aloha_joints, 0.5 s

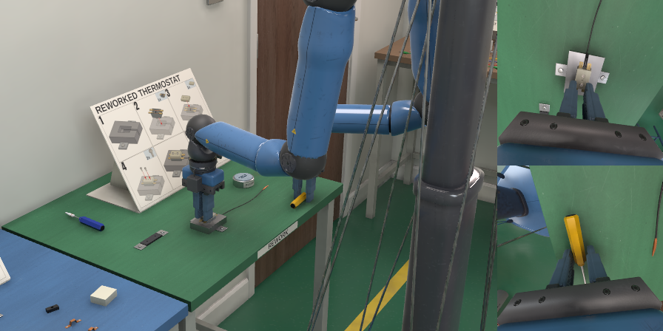R joints -18 -17 102 0 -85 104, 312 -140 12, 0 0 -100, 100 6 0, 26. L joints -12 2 89 0 -91 102, 439 140 41, 0 0 -100, -100 0 0, 15. Torso joints 841. Base. Camera -571 1480 916, 50 -76 -41, -84 -55 1
[-0.207, 0.033, 1.562, 0.000, -1.597, 1.782, 0.16, -0.311, -0.295, 1.787, 0.004, -1.491, 1.822, 0.28, 0.841, 0.000, 0.000, 0.000]

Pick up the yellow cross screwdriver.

[-0.207, 0.032, 1.580, 0.000, -1.615, 1.782, 0.16, -0.311, -0.295, 1.787, 0.004, -1.490, 1.822, 0.00, 0.841, 0.000, 0.000, 0.000]
